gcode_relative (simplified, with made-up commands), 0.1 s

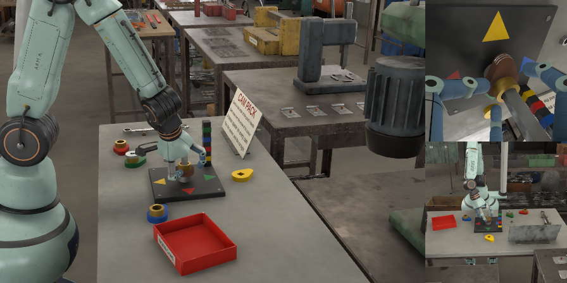R 335 60 56, 23 40 -89, 42 78 46, 60, tips 0 -17 132, 42 24 146, -42 24 146. Base. Camera 186 -1155 640, 17 91 -38, 98 -19 0

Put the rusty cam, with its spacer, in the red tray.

G91 G1 X-0.5 Y0.5 Z-7.1 A0.0 B0.0 C0.0 S59.8
